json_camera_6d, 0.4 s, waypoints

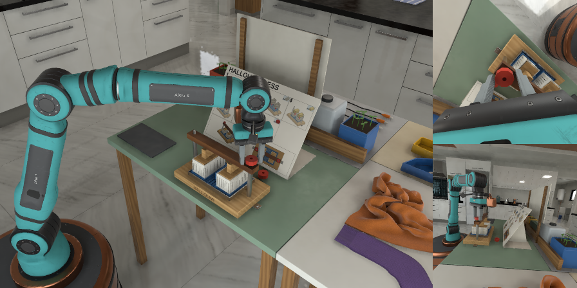R 106 46 1190, 1 81 58, -99 9 -11, 46. Camera 913, 0 -81 -59
{"arm": {"position": [0.106, 0.046, 1.190], "rotation": [0.143, 0.577, -0.804, -0.990, 0.090, -0.111], "gripper": 0.046}}

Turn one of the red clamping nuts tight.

{"arm": {"position": [0.107, 0.046, 1.190], "rotation": [0.403, 0.536, -0.742, -0.915, 0.235, -0.327], "gripper": 0.001}}
